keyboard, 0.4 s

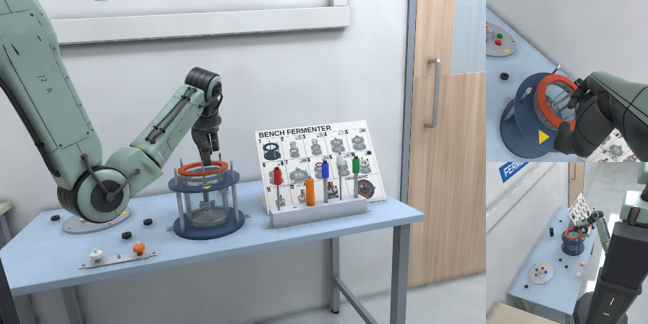R -127 223 896, 5 100 5, -20 -4 98, 17, tips 22 31 129, 23 82 130, 8 52 89, -13 48 79. Base. Camera 439, -2 24 97, 100 8 0

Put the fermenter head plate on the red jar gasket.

> r3 z8 thumb 0 -8 9 index -1 11 12 middle -2 1 15
